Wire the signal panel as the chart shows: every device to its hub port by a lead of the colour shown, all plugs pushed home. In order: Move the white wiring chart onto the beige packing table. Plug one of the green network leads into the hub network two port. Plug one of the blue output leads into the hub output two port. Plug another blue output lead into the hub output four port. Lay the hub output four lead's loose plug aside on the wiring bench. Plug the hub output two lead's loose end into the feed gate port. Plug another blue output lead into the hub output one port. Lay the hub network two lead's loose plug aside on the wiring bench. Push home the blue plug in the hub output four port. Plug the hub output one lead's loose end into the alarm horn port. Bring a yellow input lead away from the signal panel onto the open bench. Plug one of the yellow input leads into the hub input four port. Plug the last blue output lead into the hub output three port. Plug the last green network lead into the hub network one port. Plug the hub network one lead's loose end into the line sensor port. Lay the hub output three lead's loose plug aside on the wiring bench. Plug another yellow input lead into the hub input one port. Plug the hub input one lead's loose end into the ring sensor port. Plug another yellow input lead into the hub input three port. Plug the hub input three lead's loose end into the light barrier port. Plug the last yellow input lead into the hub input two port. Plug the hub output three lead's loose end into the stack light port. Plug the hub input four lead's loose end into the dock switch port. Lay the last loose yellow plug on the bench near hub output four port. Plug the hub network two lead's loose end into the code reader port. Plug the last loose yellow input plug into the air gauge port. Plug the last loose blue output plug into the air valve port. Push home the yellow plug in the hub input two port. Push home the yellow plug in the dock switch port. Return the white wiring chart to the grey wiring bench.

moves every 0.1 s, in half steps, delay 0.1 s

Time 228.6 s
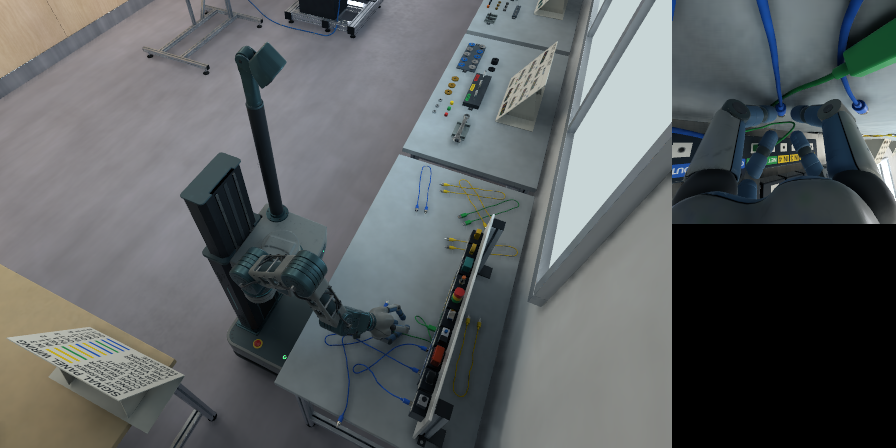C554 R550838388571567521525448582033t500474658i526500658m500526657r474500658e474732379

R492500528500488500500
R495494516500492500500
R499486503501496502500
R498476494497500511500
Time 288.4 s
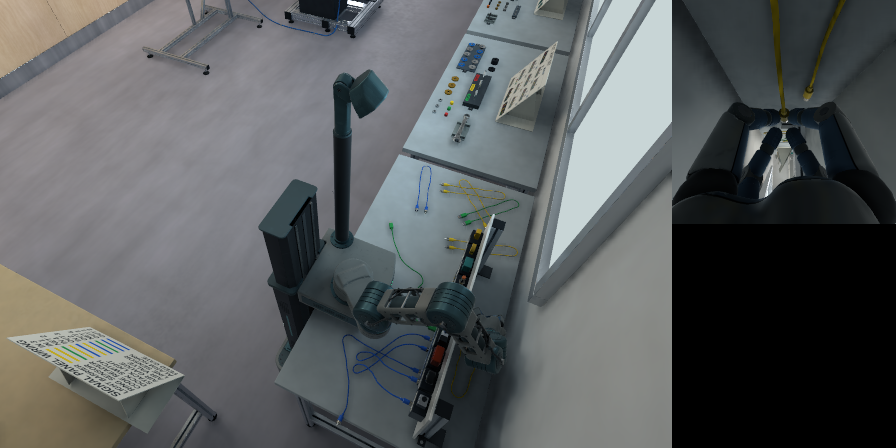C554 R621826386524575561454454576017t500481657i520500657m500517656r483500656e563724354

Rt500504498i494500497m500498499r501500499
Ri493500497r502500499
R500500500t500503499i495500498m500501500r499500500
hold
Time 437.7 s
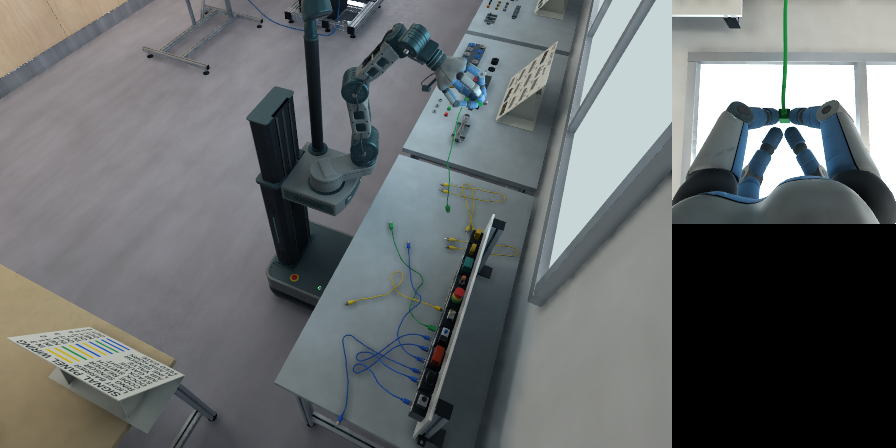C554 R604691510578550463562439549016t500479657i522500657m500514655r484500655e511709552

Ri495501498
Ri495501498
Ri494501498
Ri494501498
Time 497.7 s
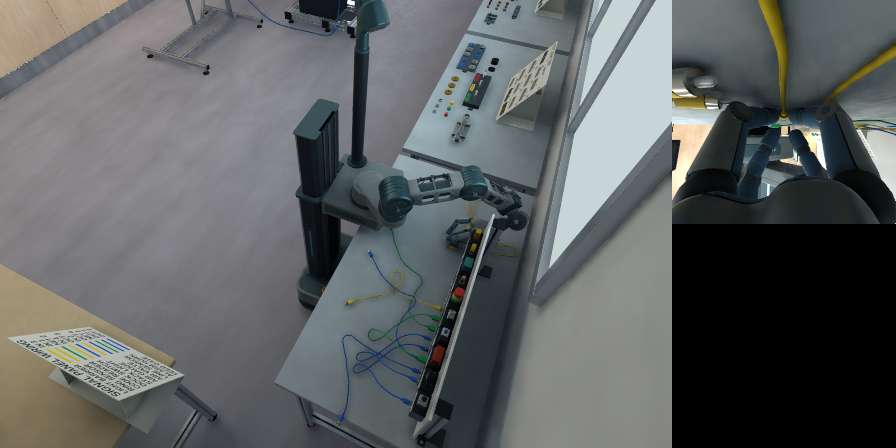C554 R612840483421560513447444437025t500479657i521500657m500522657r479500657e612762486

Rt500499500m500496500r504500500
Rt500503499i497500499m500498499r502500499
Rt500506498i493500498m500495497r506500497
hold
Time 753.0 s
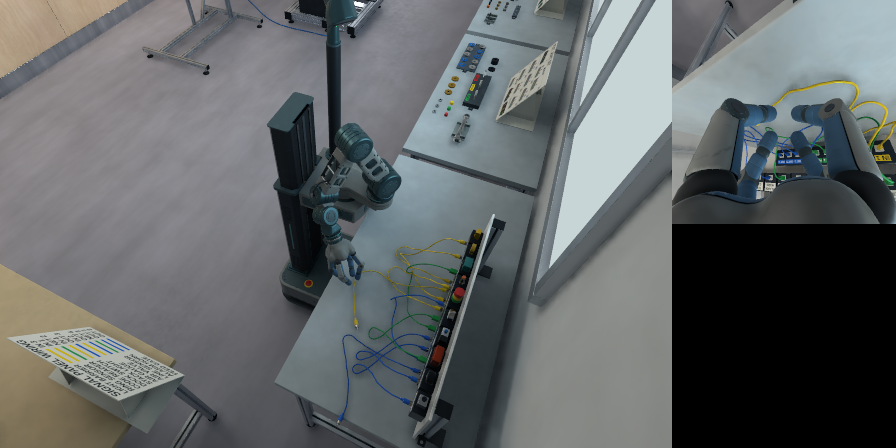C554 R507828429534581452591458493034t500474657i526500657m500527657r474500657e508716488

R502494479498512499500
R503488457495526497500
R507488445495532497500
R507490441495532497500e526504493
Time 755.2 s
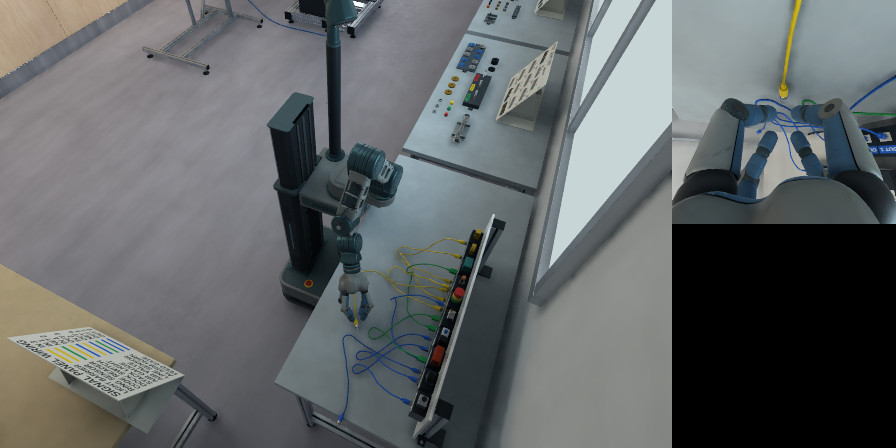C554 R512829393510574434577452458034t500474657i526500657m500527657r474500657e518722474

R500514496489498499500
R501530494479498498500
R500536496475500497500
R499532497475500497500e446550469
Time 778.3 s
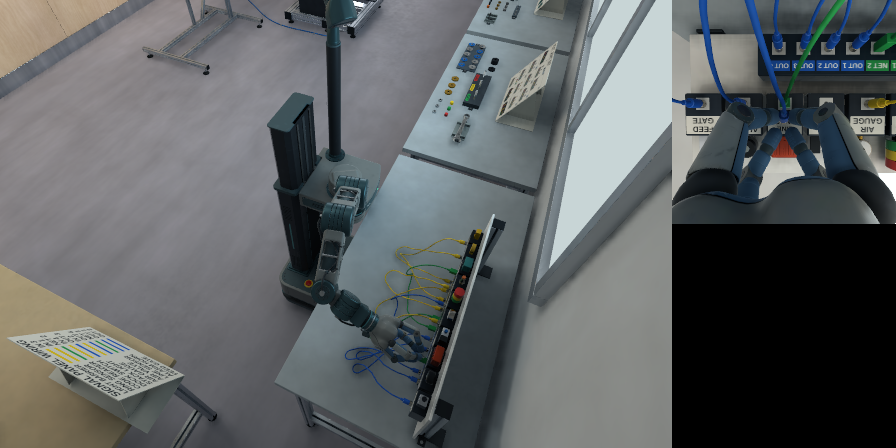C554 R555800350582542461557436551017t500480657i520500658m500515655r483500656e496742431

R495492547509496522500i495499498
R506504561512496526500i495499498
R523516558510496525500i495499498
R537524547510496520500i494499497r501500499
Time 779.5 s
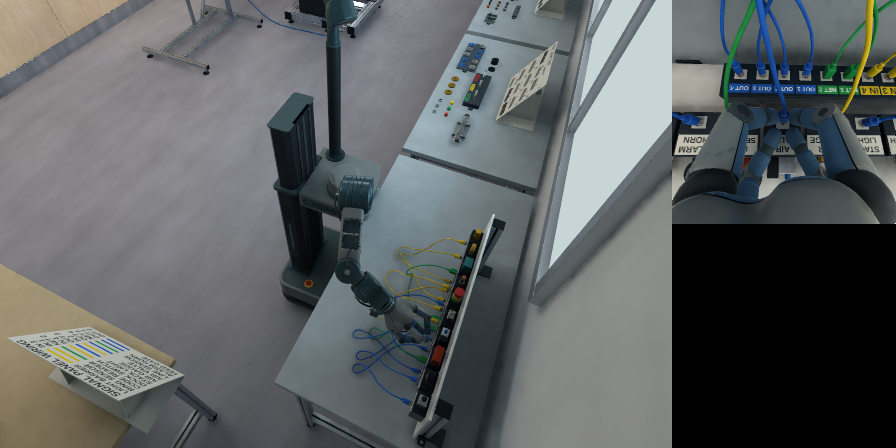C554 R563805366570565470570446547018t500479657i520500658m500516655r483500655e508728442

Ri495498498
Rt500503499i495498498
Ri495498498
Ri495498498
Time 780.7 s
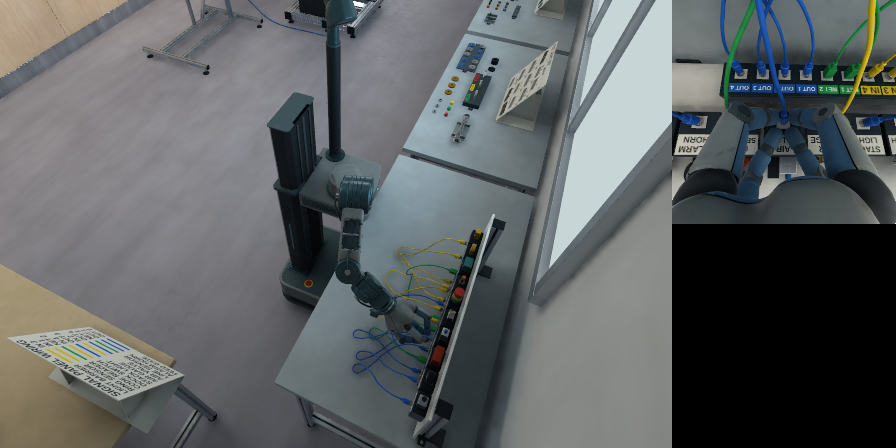C554 R563805365570565470570447547013t500481657i519500658m500513654r486500654e509728442

R508502497t500514493i478498487m500489493r511500493
R504500497i478498488m500491494r509500494
Rt500513494i478498489r509500495
Rt500513493i478498488m500491494
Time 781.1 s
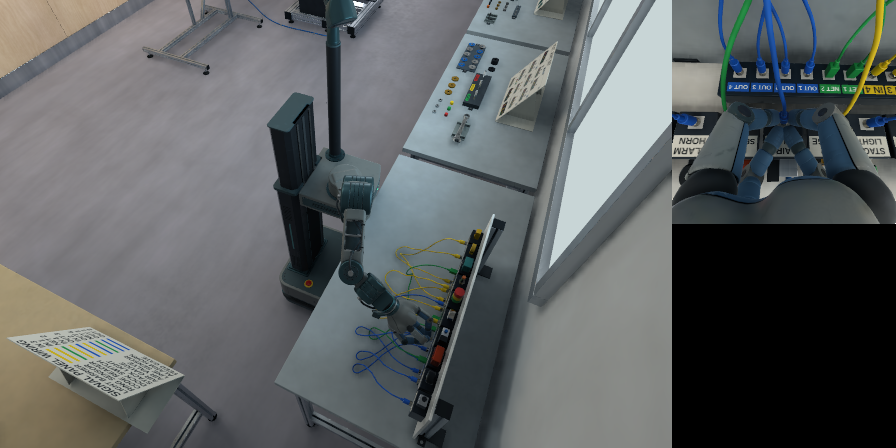C554 R564806365569566470571447547009t500481657i518500657m500509652r490500652e510729441

Ri478498487m500490494r510500494
Ri478498487
Ri478498488
Ri478498487
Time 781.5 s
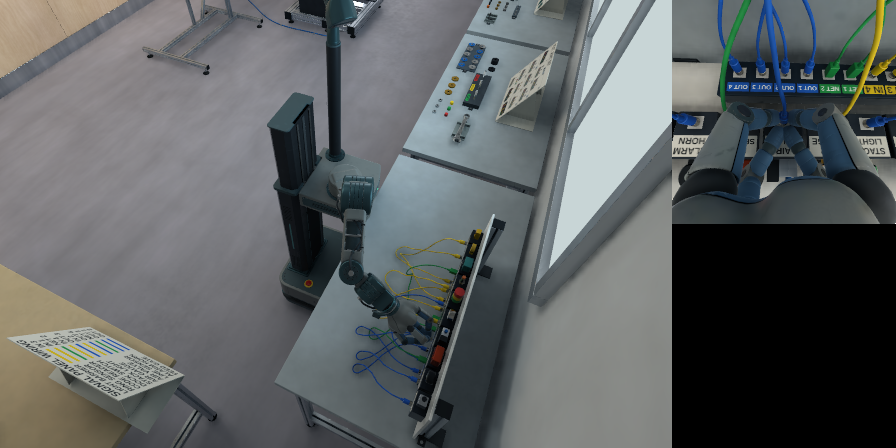C554 R564806365569566470571447547009t500481656i518500657m500509652r490500652e510729441

Ri478498487
Ri478498487
Ri478498487
R503500499i478498487
R505500498i478498487
R508500497i478498487
R508500497i478498487
R511498496i478498487
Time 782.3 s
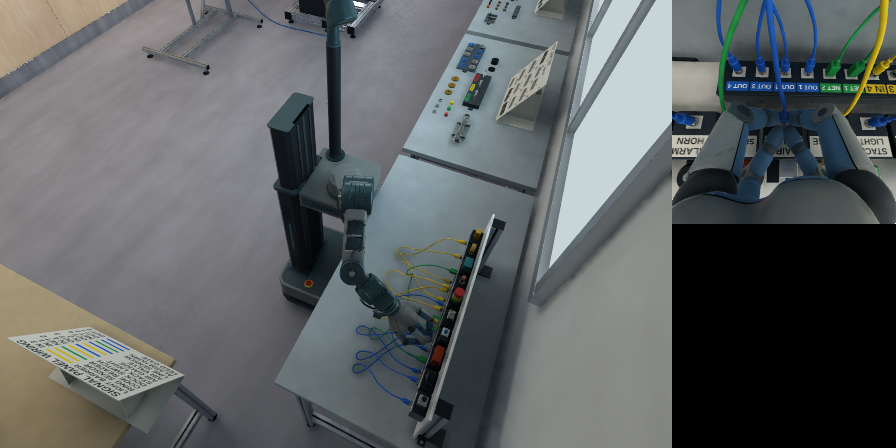C554 R565806364569566470571447547009t500481656i518500657m500509652r490500652e510729441

R513496495i478498487
R518496495t500515493i475498486m500488493r512500493
R521496494t500518490i471498482m500484489r516500489
R523496493t500521488i467498478m500480486r520500486
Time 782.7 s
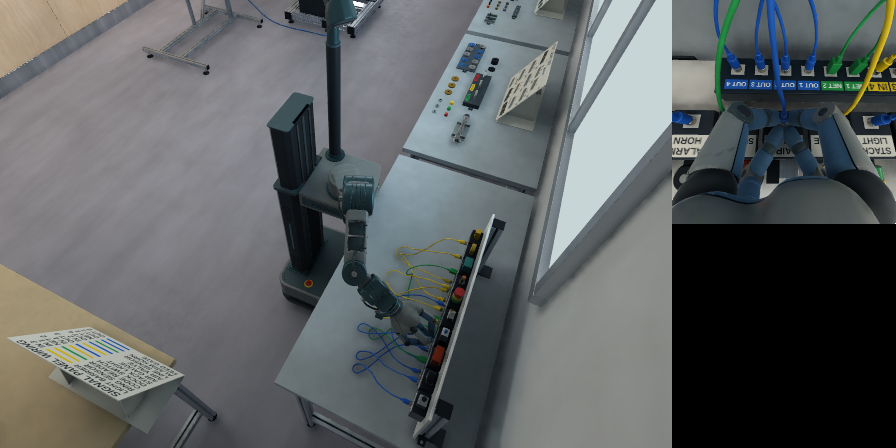C554 R567805364569566470571447546009t500481656i518500657m500509652r490500652e511729441

R526496493t500523486i463498474m500477482r524500482
R528496493t500525484i460498470m500474479r527500479
Rt500528482i457499465m500471475r529500476
hold
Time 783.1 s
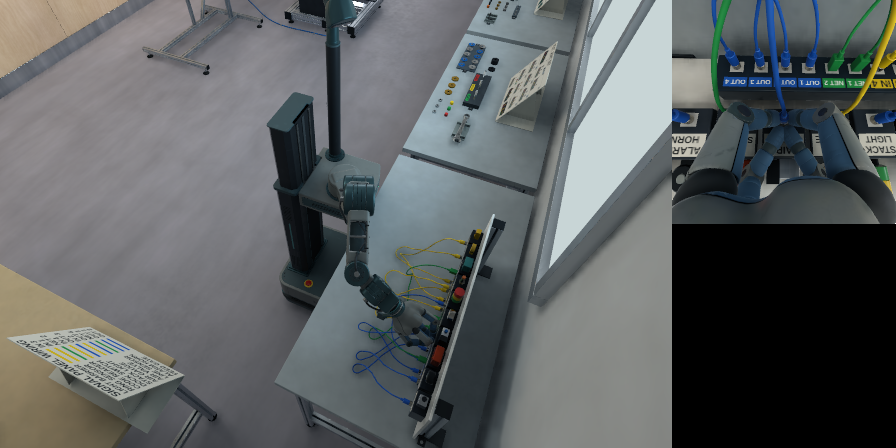C554 R568805363568567471571447546007t500482656i518500657m500508651r491500651e512730440

hold
R512498497t500515492i475500486m500484489r516500490
R507498499t500499500i499500500m500500501r500500501
R503498499t500498500i502500500m500502500r498500500
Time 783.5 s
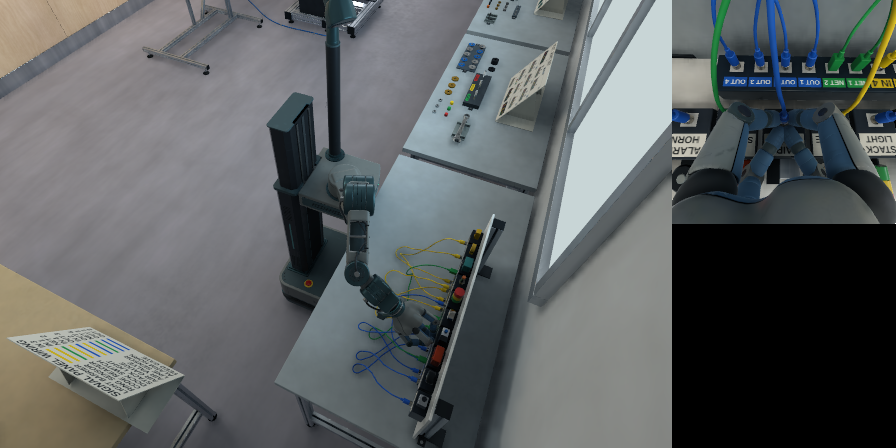C554 R568805363568567470571447546007t500483655i518500657m500508651r491500651e512730440

R503498499t500496500i504500499m500504500r496500500
R503498499
R502498501
R500498500t500499500
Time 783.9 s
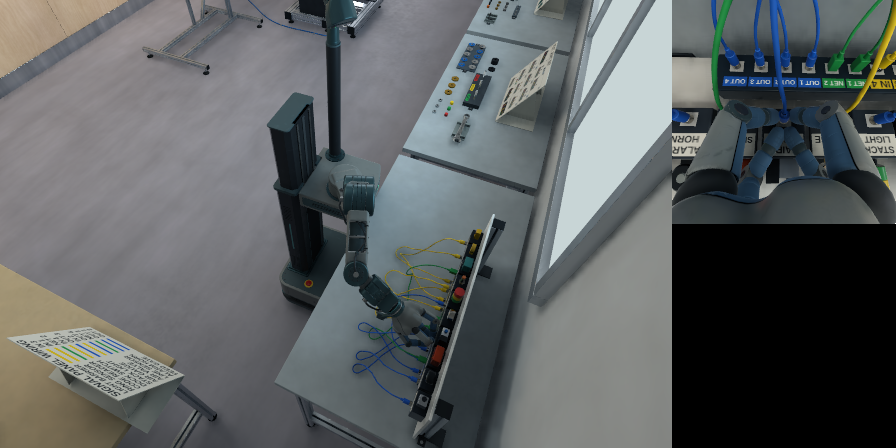C554 R568805363569566470571447547014t500478656i523500657m500511651r489500650e512730440

R497500501r498500501
R491500505r498500501
R483498507t500501499
R475492510t500501500
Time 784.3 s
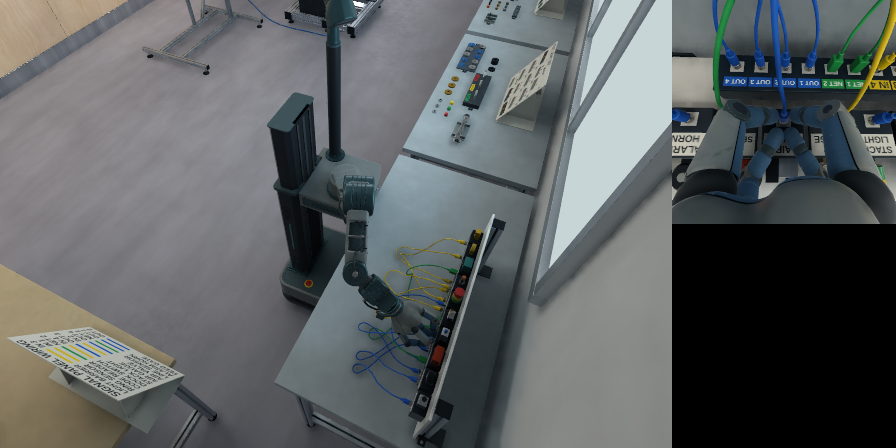C554 R567805364569566470571447547016t500477656i523500657m500512652r487500651e511729441

R469488514501500498500t500494501i507500501m500511503r491500503
R457478519498502495500t500487501i513500500m500519504r482500504
R445466526495504491500t500487501i512500500m500520504r481500504
R432460538495504491500t500492501m500514503r486500503
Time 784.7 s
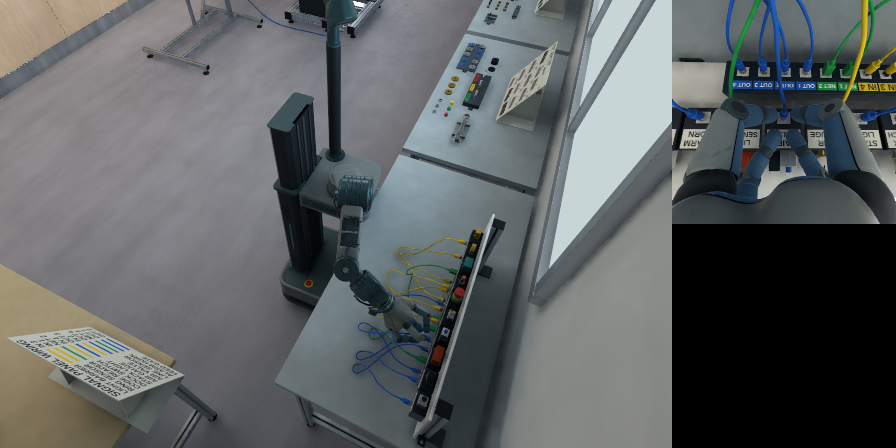C554 R560802367570565469570446547030t500472656i529500657m500521654r479500654e507726444

R428462552496504489500m500508502r492500502
R434470566498502490500
R446480578497500492500t500499500r497500501
R457492588498498495500m500502500
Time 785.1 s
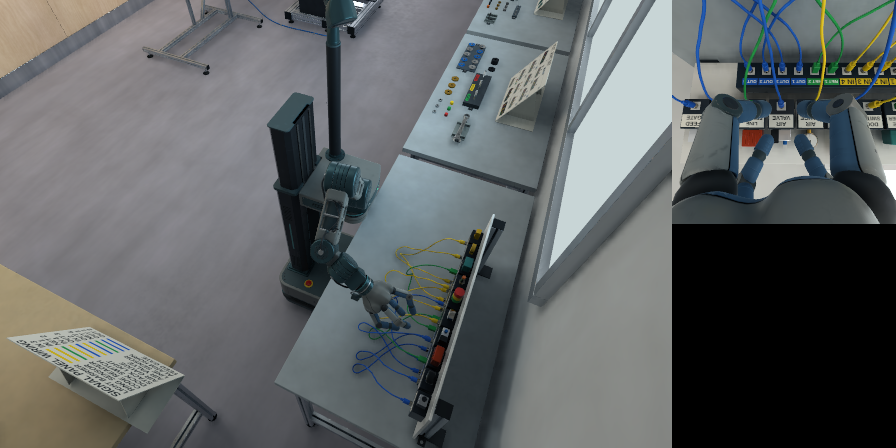C554 R545794377573558465568443546052t500464657i536500657m500535657r465500657e498719454

R463500593498498495500
R472506598498498495500m500501500
R480510595500498496500
R489512573
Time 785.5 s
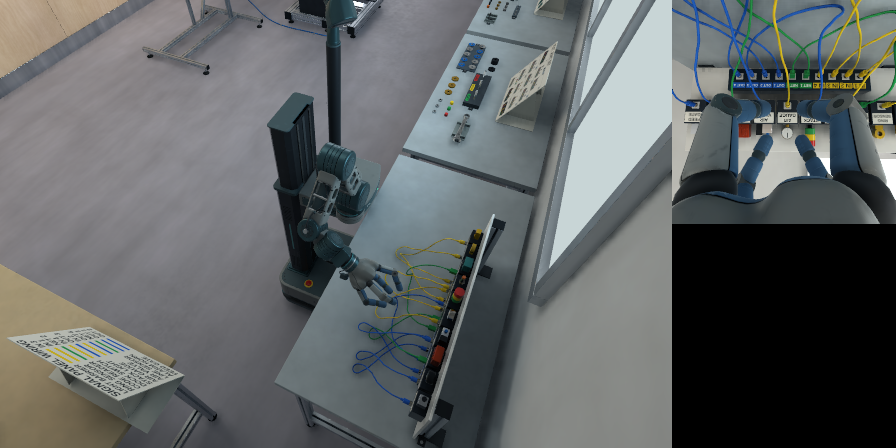C554 R537794397575554463566441547054t500463657i536500657m500536657r464500657e495713466

R496512549501496498500
R499512538499498497500
R498510537
R498510537501498498500e514500507
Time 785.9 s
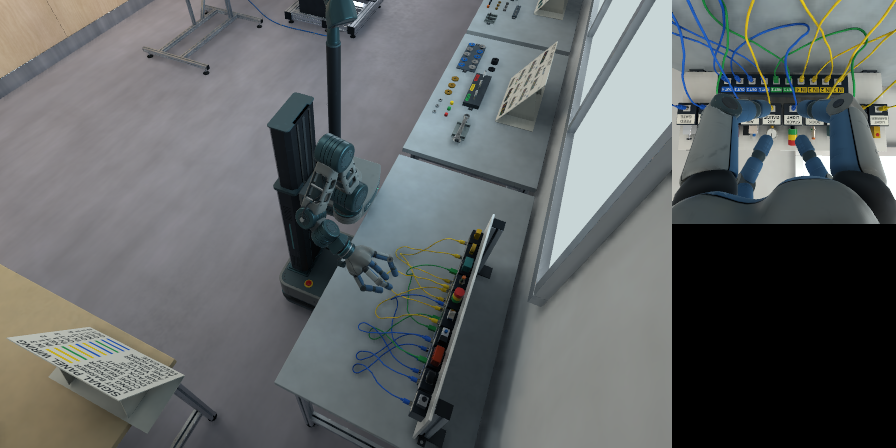C554 R536796409577552463564440548054t500463657i536500657m500536657r464500657e493711472

R500514542501498498500e530508508
R509520551499498497500e530512517
R507522559499500497500e522512524
R510532567500500496500e511516528
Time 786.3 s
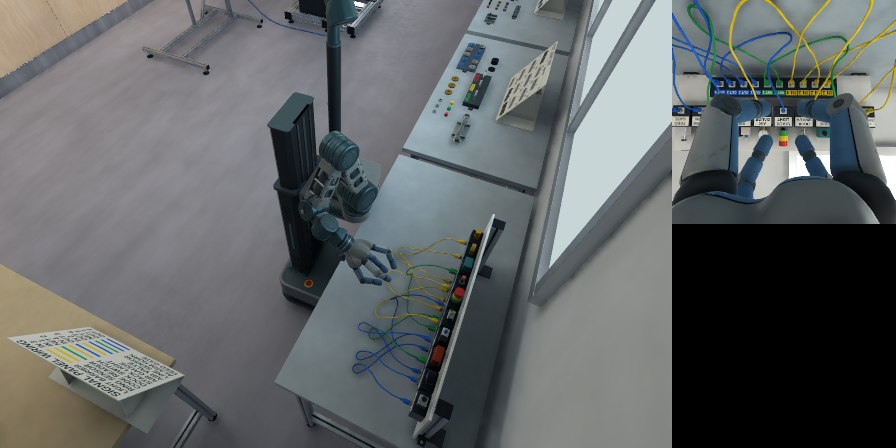C554 R536799418578551463563439549054t500463657i536500657m500536657r464500657e497712475

R519544576498498495500e502528532
R529558572497498492500e489540532
R540566560497498492500e479552521
R546564534498498495500e486554506
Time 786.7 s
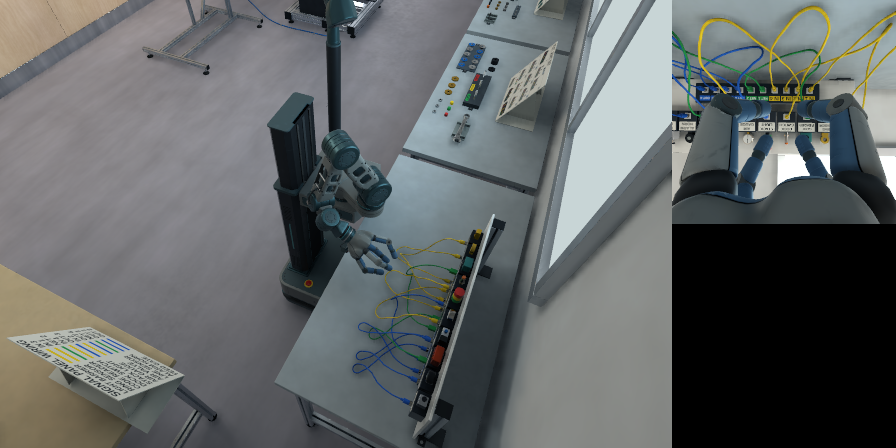C554 R540807433580546461560438550054t500463657i536500657m500536657r464500657e497718481

R554548504499498497500e508546493
R545528491501500498500e514532485
R521512493e512512495
R504502497e505502498
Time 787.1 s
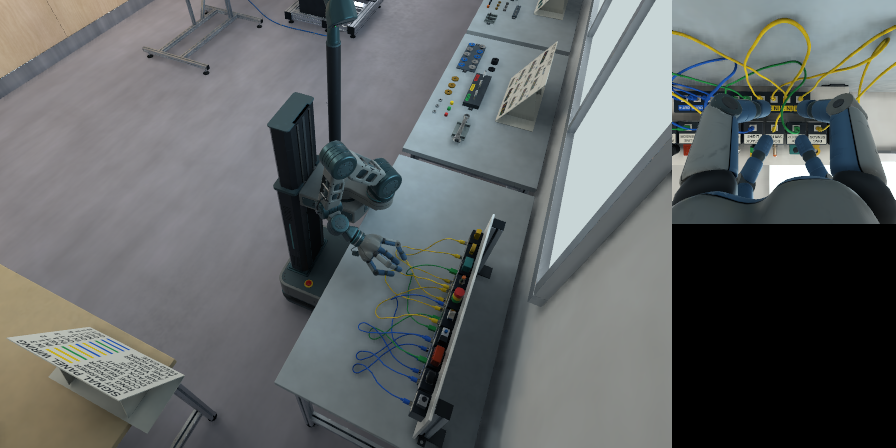C554 R550818436582542462557436552054t500463657i536500657m500536657r464500657e496729480

hold
hold
R520506490e516506494
R544512479i501500500e532518484
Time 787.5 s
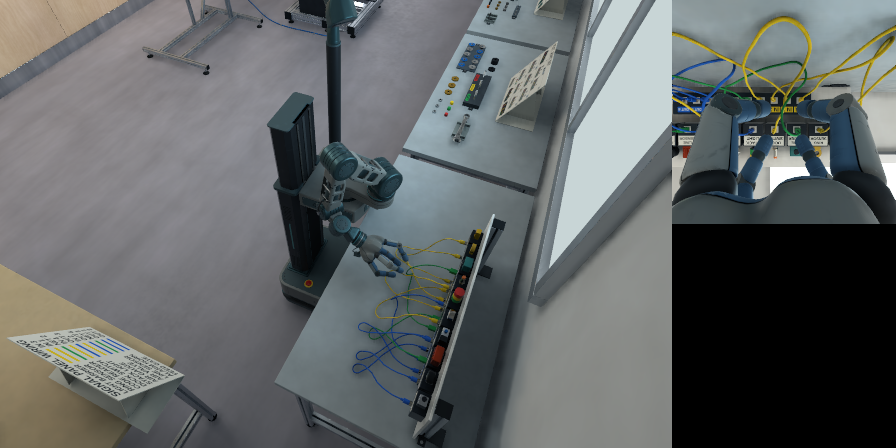C554 R551818436582542461557436551054t500463657i536500657m500536657r464500657e497729480

R554512475t500505499i493500498m500493498r508500498e536516480
R552508476t500504500i496500500m500496500r504500500
R548506479t500511501i490500501m500490501r510500501
R552506481t500502500i497500500m500497500r503500500
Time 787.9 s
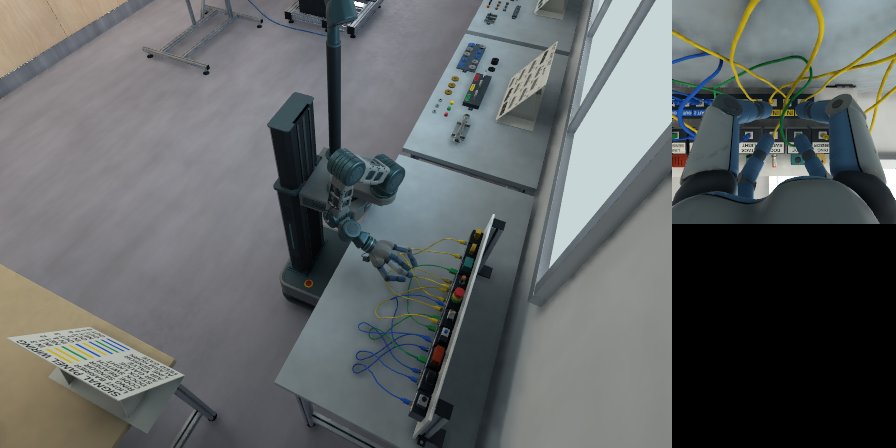C554 R560820431582542462557436551047t500467657i533500656m500533656r468500656e503732475

R553506482t500510496i485500494m500485494r516500494
R551506483t500502499i498500499m500498499r502500499
R548508483t500509497i489500496m500489496r511500496
R547508485t500499502i503500503m500503503r496500503
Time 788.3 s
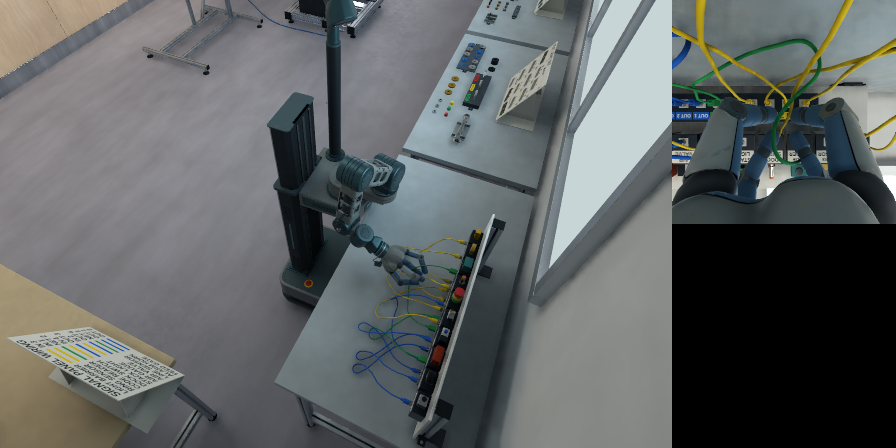C554 R571822427582542462557436551028t500475655i523500654m500523654r479500654e510734470

R545506486t500501500i497500500m500497500r503500500
R543506485t500508497i487500495m500487495r513500495
R539506484t500501500i499500500m500499500r501500500
R536508486t500506498i491500496m500491496r509500496
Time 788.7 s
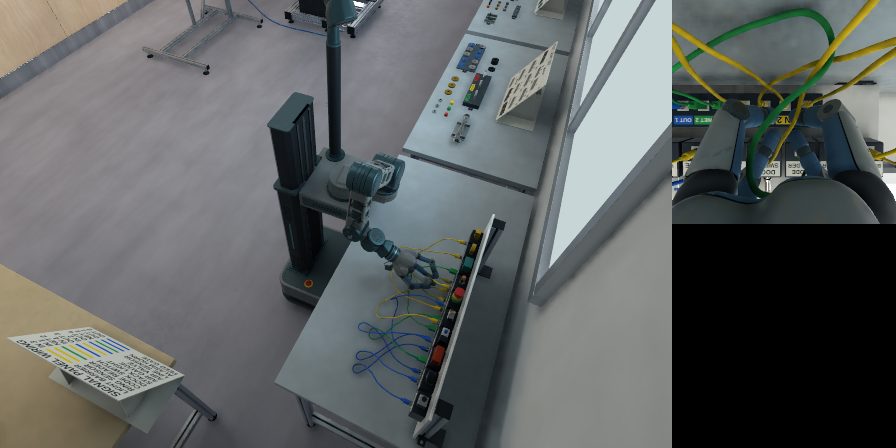C554 R581823423582542462557436551022t500478655i519500654m500519654r482500654e518735466

R528510489t500493504i510500505m500510505r489500505
R519514494m500509504r490500504
R510514494r487500505
R506510496r491500503
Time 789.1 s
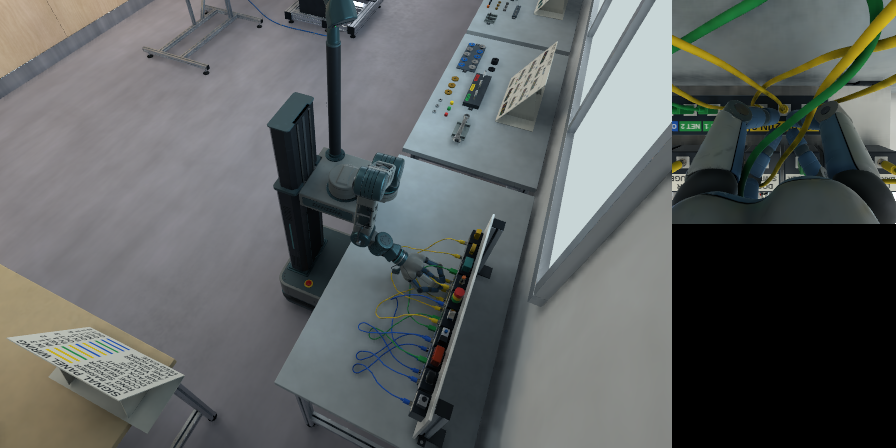C554 R587826421582542462557436551025t500477657i521500656m500520656r480500656e522738463

Rr497500502
Rr501500500
hold
Rt500500499
hold
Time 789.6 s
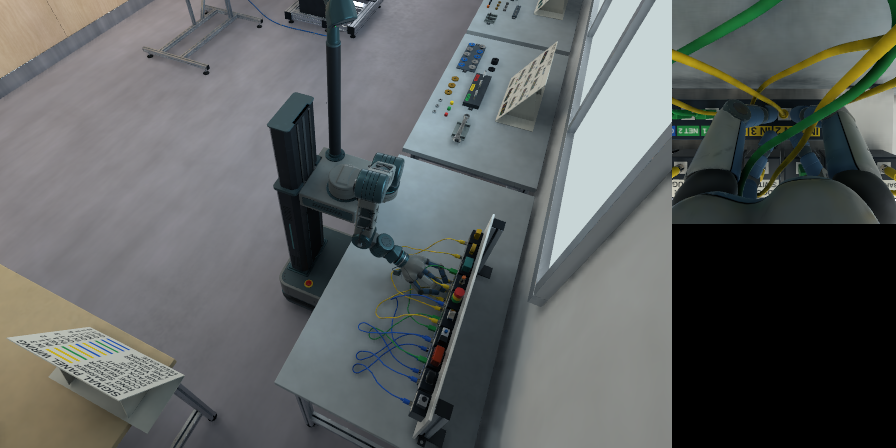C554 R588827420582542461557436551031t500475658i525500657m500525657r474500658e523739462

R506502496
R512502493
R515502492
R515502492t500500501
R510502494
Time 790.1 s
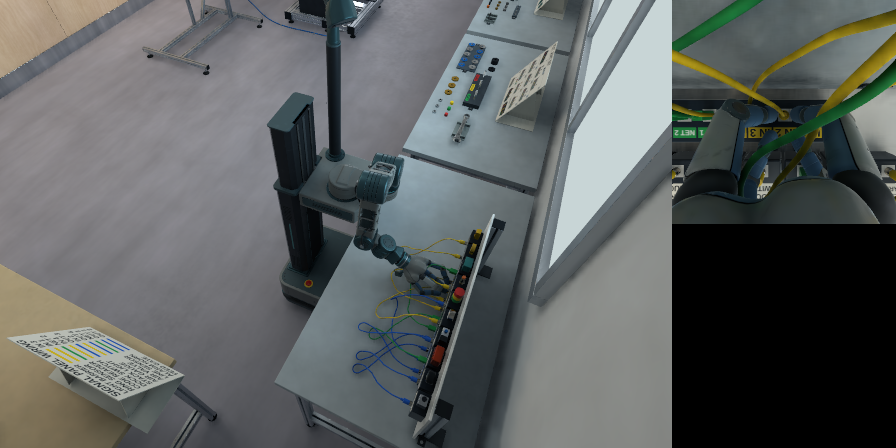C554 R590827419582542461557436551031t500475657i525500657m500525657r474500658e524739462

hold
hold
Rt500506500i495500500m500496500r505500500
hold
Rt500506500i498500500r506500500
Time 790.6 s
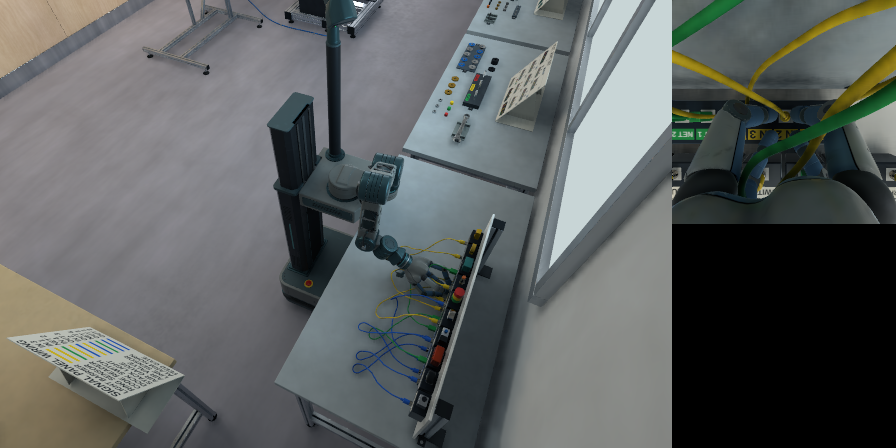C554 R591828418582542461557436551029t500476658i524500658m500524657r476500658e525740461

Rt500502500i501500500m500496501r505500500
Rt500501499m500496500
Rt500513494i480500491m500484492r517500491
Rt500522488i466500481m500472482r529500481
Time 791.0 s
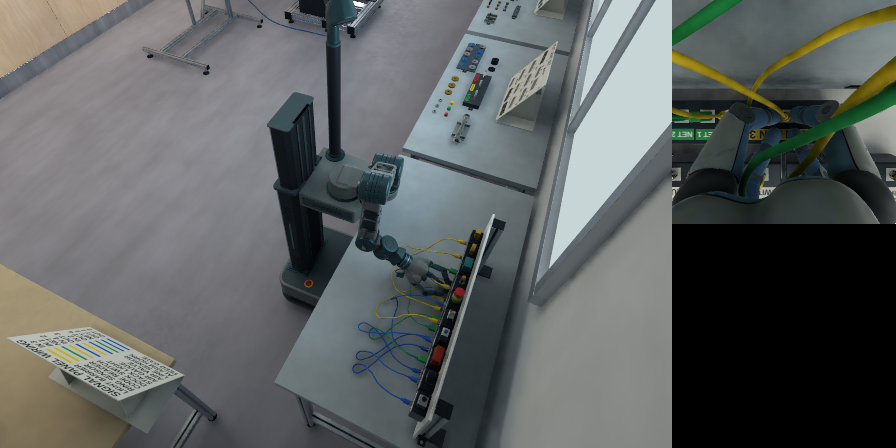C554 R591828418582542461557436551020t500480658i524500658m500519658r482500658e525740461

Rt500519490i470500484m500478486r523500485
Rt500516491i474500485m500486491r514500491
Rt500514493i475500487m500488493r512500493
Ri476500487m500489493r511500493
R499500502t500513493i477500488m500490494r511500494
Ri478500488r510500494
Rt500512494i478500489m500491495
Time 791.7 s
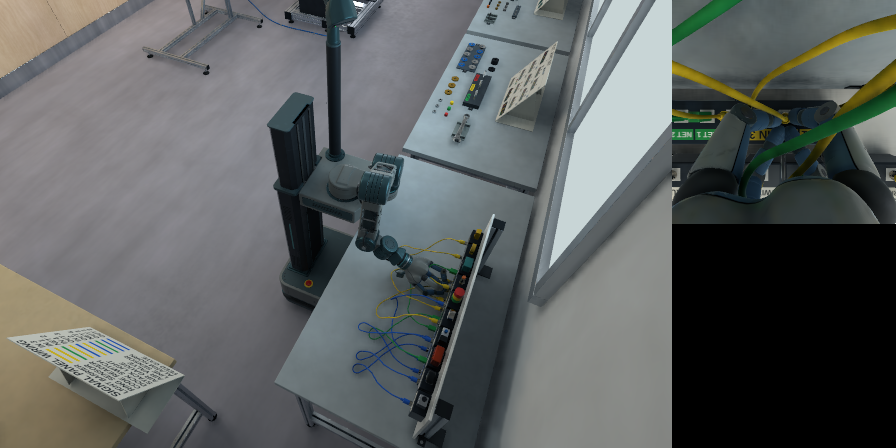C554 R591828418582542461557436551008t500484657i521500657m500510653r491500653e525740461

Ri479500489r509500494
hold
R501500503r509500495
hold
R502500501
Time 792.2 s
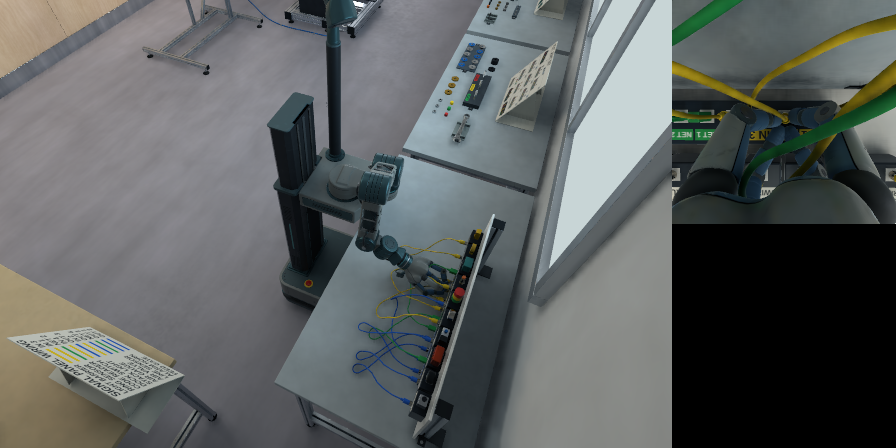C554 R591828419582542461557436551008t500484657i521500657m500510653r491500653e525740461

R504500500t500513493i477500488m500489494r511500493
R509500500t500515492i475500486m500487492r513500491
R514500498t500516491i472500484m500485490r515500490
R518498495r515500490
R523498493t500517490i471500483m500484489r516500489
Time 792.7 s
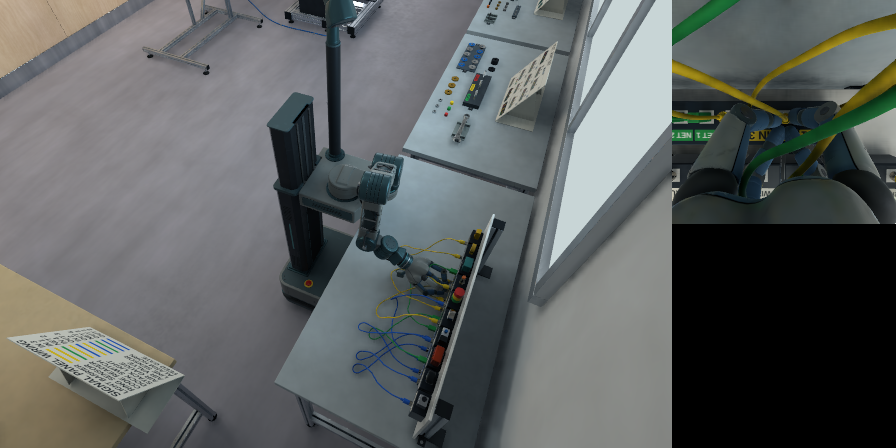C554 R591828419582543461558436551007t500484656i521500657m500510653r492500653e526740461

R526496493t500518490i469500482m500482488r518500488
R529496492t500519489i467500480m500480487r520500486
Rt500521488i464500477m500477484r523500484
Rt500521488i463500476m500477483r523500483
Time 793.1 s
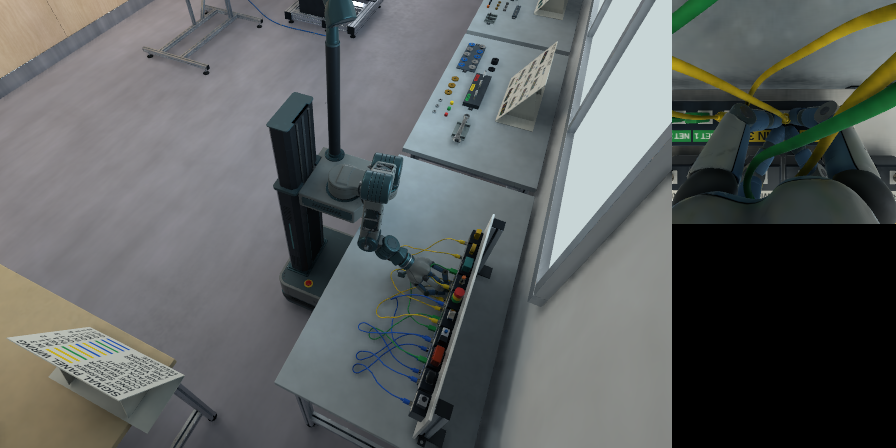C554 R592828418581544461558436550006t500485655i521500657m500510653r492500652e528739461

Rt500522487i462500475m500476482r524500482
hold
R522498495t500521488i463500476m500477483r523500483
R515498496t500514492i472500483m500485490r514500490
R506500496t500500499i490500494m500502500r497500500
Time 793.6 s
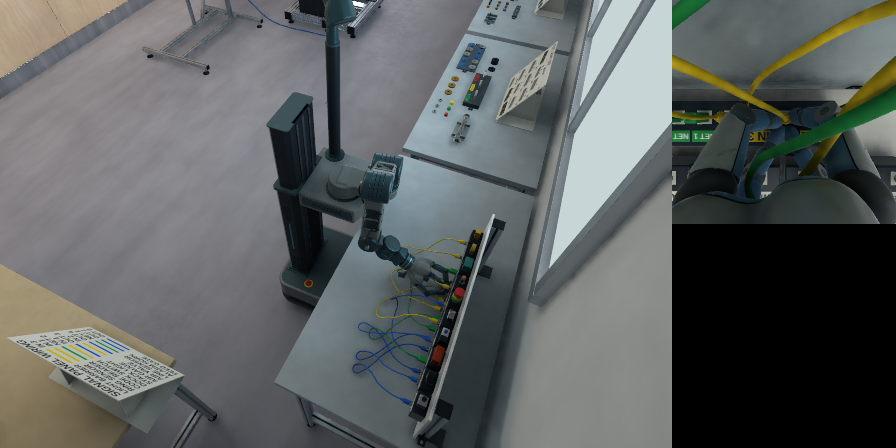C554 R593828418581544461558436550005t500485655i521500657m500510652r492500652e528739461

R503500499t500490502i503500500m500515505r483500505
R500500500t500489502i505500500m500515505r483500505
Rt500489503i505500501r483500505
R499500497t500492502m500512504r485500504
